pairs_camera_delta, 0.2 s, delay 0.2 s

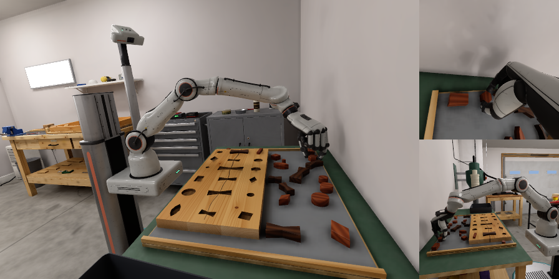R 443 65 899, 15 97 21, 60 8 -79, 17, tips 22 39 176, 22 94 178, 9 61 105, -14 57 93, -31 56 84. Base. Camera 369, -10 -96 -25

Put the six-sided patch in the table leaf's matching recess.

grip=-17 thumb thumb_x=+1 thumb_y=+12 thumb_z=-2 index index_x=+2 index_y=-12 index_z=-3 middle middle_x=+0 middle_y=+0 middle_z=-8 ring ring_x=+0 ring_y=+0 ring_z=-7 little little_x=+1 little_y=+2 little_z=-7
